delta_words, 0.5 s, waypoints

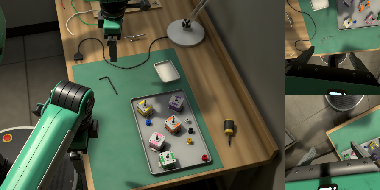R -141 851 471, 0 100 0, 4 0 100, 110. L -74 832 823, 0 100 0, -4 0 -100, 110. Base. Camera 1087, 1 80 60, 100 -1 0

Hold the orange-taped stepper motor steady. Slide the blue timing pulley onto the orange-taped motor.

R left 3 up 1 away 1 tipaway 0 L left 3 up 1 away 1 tipaway 0 B529486500
